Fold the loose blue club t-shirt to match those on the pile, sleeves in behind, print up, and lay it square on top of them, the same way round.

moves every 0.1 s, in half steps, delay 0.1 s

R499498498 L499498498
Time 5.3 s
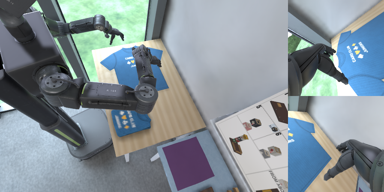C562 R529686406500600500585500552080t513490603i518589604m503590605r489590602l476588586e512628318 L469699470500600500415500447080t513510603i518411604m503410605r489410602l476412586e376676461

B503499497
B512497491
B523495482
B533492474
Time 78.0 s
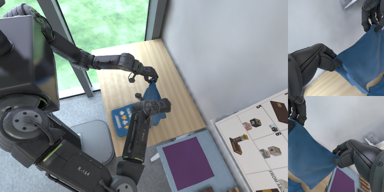C562 R540673332518596519589476539003t509535603i523549606m503553606r489544602l477545591e492630240 L527673368526596493404524484001t517462602i516447605m503450604r489454602l477453592e429667394

hold
hold
hold
hold
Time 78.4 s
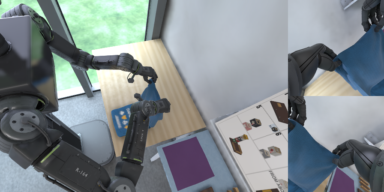C562 R540673331518596519589475539003t509535603i523549606m503553606r489544602l477545591e492630240 L527673367526596494404524484001t517462602i516447605m503450604r489454602l477453592e429667394

hold
hold
hold
hold
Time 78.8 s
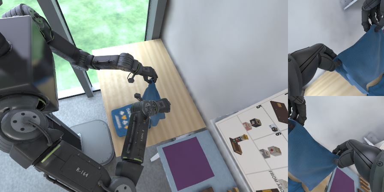C562 R539673331518596519589475539003t509535603i523549606m503553606r489544602l477545591e492630240 L527673367526596494404524484001t517462602i516447605m503450604r489454602l477453592e429667394

hold
hold
hold
hold
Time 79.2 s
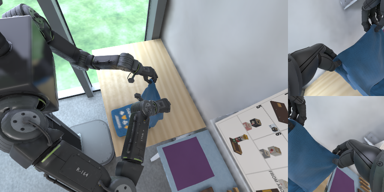C562 R540673331518596519589475539003t509535603i523549606m503553606r489544602l477545591e492630240 L527673368526596494404524484001t517462602i516447605m503450604r489454602l477453592e429667394

hold
hold
hold
hold
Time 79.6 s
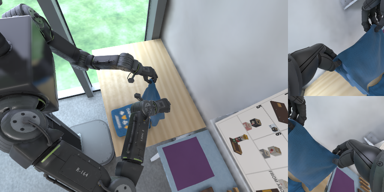C562 R540673331518596519589475539003t509535603i523549606m503553606r489544602l477545591e492630240 L527673367526596494404524484001t517462602i516447605m503450604r489454602l477453592e429667394

hold
hold
hold
hold
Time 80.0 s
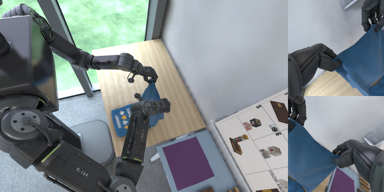C562 R540673331518596519589475539003t509535603i523549606m503553606r489544602l477545591e492630240 L527673367526596494404524484001t517462602i516447605m503450604r489454602l477453592e429667394

hold
hold
hold
hold
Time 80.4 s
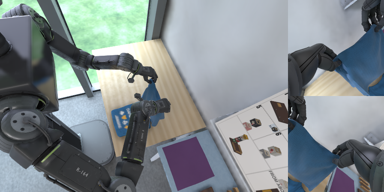C562 R540673331518596519589475539003t509535603i523549606m503553606r489544602l477545591e492630240 L527673367526596494404524484001t517462602i516447605m503450604r489454602l477453592e429667394

hold
hold
hold
hold
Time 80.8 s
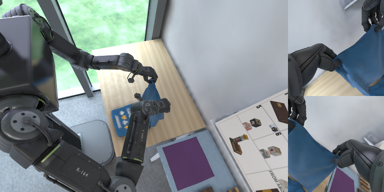C562 R540673331518596519589475539003t509535603i523549606m503553606r489544602l477545591e492630240 L527673367526596494404524484001t517462602i516447605m503450604r489454602l477453592e429667394

hold
hold
hold
hold
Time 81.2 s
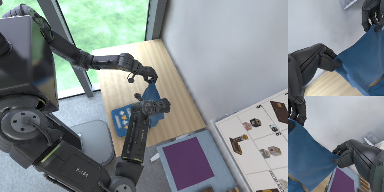C562 R540673331518596519589475539003t509535603i523549606m503553606r489544602l477545591e492630240 L527673367526596494404524484001t517462602i516447605m503450604r489454602l477453592e429667394

hold
hold
hold
hold
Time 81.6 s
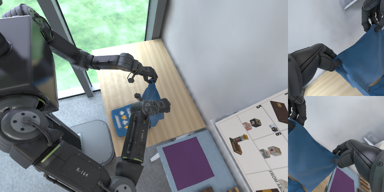C562 R540673331518596519589475539003t509535603i523549606m503553606r489544602l477545591e492630240 L527673367526596494404524484001t517462602i516447605m503450604r489454602l477453592e429667394

hold
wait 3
R504504503 L504504503500498500500
R511510506498502501500 L511510504e511492510
R515518508497502499500 L516518506503496501500e516488515
